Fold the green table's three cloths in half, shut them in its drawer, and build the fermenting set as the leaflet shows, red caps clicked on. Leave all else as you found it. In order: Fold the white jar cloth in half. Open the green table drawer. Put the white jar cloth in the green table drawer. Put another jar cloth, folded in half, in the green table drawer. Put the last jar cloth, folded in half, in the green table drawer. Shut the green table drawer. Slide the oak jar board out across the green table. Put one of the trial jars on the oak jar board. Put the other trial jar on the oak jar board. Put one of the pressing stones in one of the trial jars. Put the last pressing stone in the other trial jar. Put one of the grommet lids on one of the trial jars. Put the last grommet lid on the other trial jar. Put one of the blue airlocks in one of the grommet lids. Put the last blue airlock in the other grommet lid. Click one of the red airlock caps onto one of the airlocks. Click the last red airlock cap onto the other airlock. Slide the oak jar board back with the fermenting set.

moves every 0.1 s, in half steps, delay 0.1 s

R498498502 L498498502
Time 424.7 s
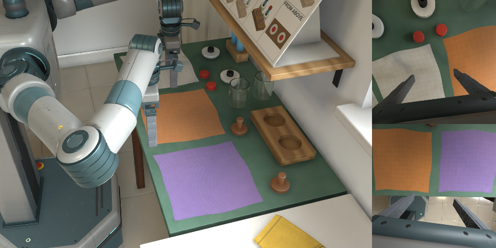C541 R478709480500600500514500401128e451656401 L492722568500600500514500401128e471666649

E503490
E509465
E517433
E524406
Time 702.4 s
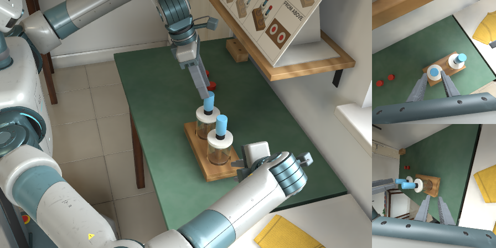C541 R535697428481571568519571432026e476662338 L518683493534594497492500400044e466633574

L483512597501496504500
L490526603501496504500
L497540605501496504504
L505550609501496504500
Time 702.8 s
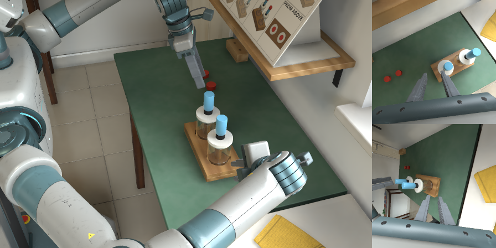C541 R535697428481571568519571432026e476662338 L516685508533594498494500400044e461636586

L507556609501496504506e464546575
L509558610501494502500e463546571
L509556610499494502500e459546570
L507556609499494502500e458546566
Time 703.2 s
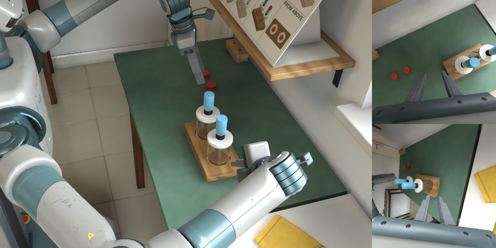C541 R535697428481571568519571432026e476662338 L517694525531595499496500400050e455643599

L509558608
L513558599501496502500
L518558588
L523558578501498502500
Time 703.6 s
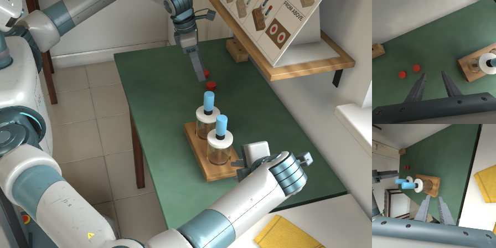C541 R535697428481571568519571432026e475662338 L519703542530596499499500400050e448651609

L524560574501498502500
L524560573499498502500
L524558568499498502500
L519550553
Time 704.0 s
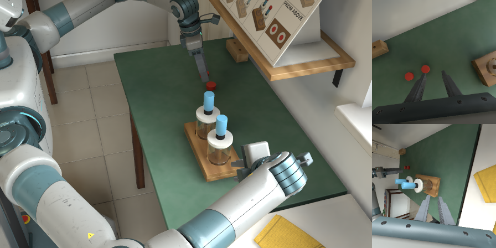C541 R535697428481571568519571432026e475662338 L523713554528596500499500400050e445657614

L516542533
L513538520
L511532513
L508522508
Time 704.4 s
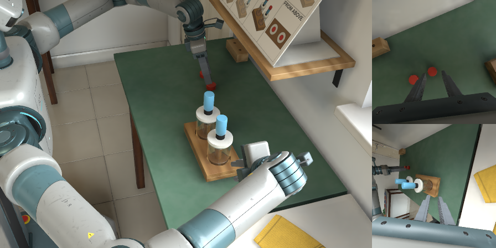C541 R535697428481571568519571432026e475662338 L526721560527596500500500400050e443663616

L503512505e502504499
Le503496497
hold
hold
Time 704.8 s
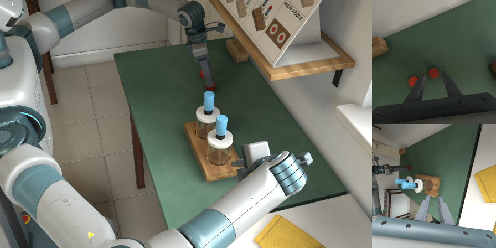C541 R535697428481571568519571432026e475662338 L527723561527596500500500400050e444663616

hold
hold
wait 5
L501506502
L504514501
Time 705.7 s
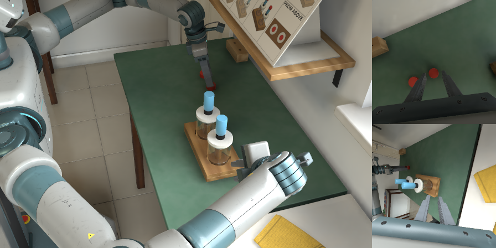C541 R535697428481571568519571432026e476662338 L527723561527596500500500400050e443663616

L508522502
L508524502500498500497
L508524502
L506522502
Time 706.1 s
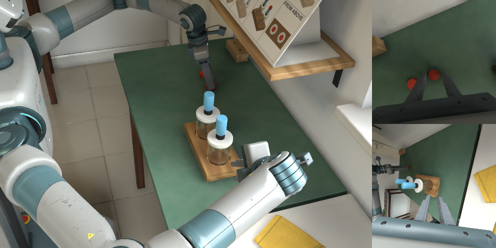C541 R535697428481571568519571432026e476662338 L529727561527596500501500400047e444665615

L504516501501500498500
hold
hold
hold
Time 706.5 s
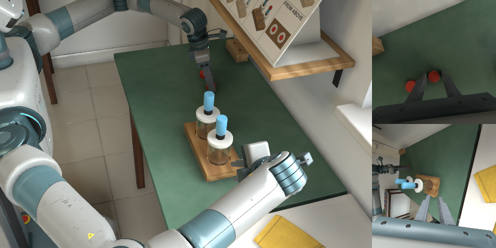C541 R535697428481571568519571432026e476662338 L530730561528596500501500400047e445666615

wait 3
L498498501500500500460
L498498501500500500460
L498498501500500500460
L499498502500500500490
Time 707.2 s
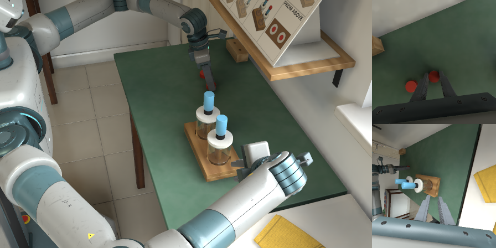C541 R535697428481571568519571432026e476662338 L530730561528596500501500400034e445666615

L500498500500500500490
L498498499500500500490
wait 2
L498498501
hold
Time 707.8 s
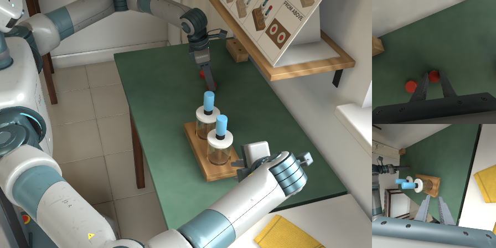C541 R535697428481571568519571432026e476662338 L530730561527596501501500400034e445666615

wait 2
L496488501
L494478500
L492468500
L488462497
L483446477500502500500
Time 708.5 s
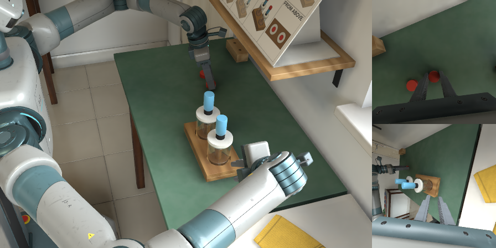C541 R535697428481571568519571432026e476662338 L529727561528596501501500400034e445665615

L475432454
L469420436500504500500
L467414429500504500500e519448474
L465412427e520442470
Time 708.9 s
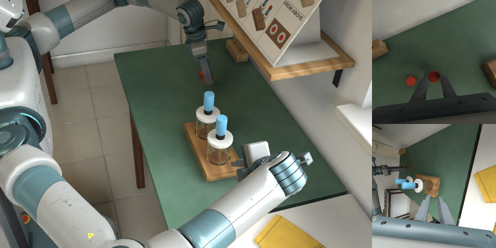C541 R535697428481571568519571432026e476662338 L526716554528596500499501400034e446658613

L465412427499504502500
L471418420499506502500
L479424416
L484430411498506499500
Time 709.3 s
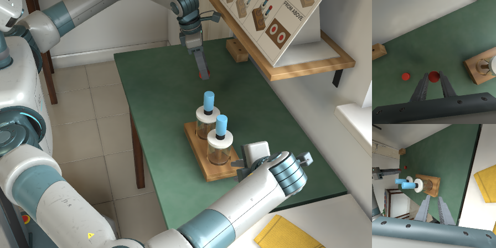C541 R535697428481571568519571432026e476662338 L521704544528596500498500400034e449651609

L486432410
L486432410498504499500
L486432410500504500500
L486432410500506500500
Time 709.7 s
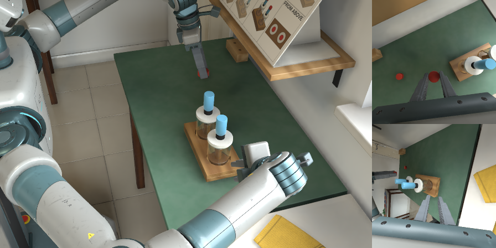C541 R535697428481571568519571432026e476662338 L519693529528596499495500400034e455644600

L489436406500506500500e531450428
L499450401500506500500
L509468393500506500500
L517480387498508499500
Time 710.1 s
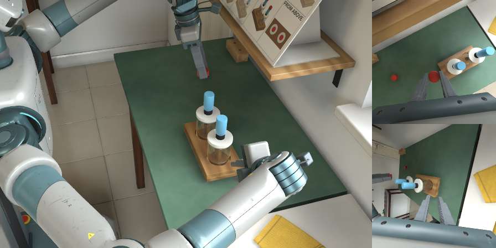C541 R535697428481571568519571432026e476662338 L518683514527596498492500400034e460636589

L522488384498508499500
L525488382499508498500
L525490382499508498500
L525490382499508498500e531488388
